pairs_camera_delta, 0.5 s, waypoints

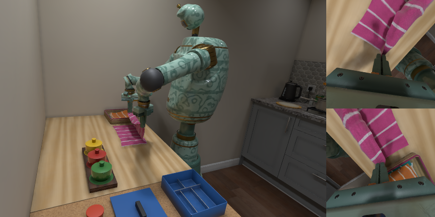R -228 15 1349, -3 97 25, -100 -1 -8, 1. L -117 96 1120, -8 92 38, 67 -23 70, 2. Base. Camera 537, 10 -95 -28

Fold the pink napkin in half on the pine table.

R: position x=+39 y=-10 z=+16 rotation rx=-1.2 ry=-0.4 rz=+2.4 grip=-1 | L: position x=+39 y=-11 z=+17 rotation rx=-1.3 ry=-0.8 rz=+1.9 grip=+3 | base forward=+0 left=+0 turn_left=+0.0
